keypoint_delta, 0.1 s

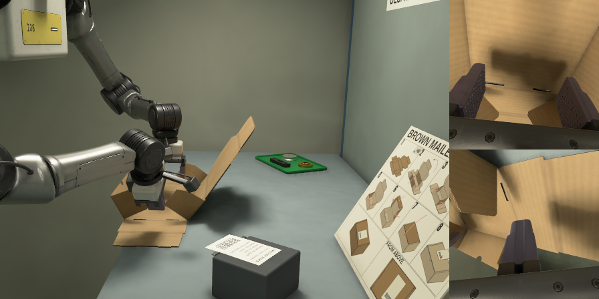R -148 363 1024, 9 84 53, -8 54 -84, 0. L -159 373 1275, 0 100 0, -100 0 0, 84. Base. Camera 1253, 0 22 98, 100 -2 0

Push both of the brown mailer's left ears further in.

R453502455521483515516491511 L503451513491500500509500500 B500500500
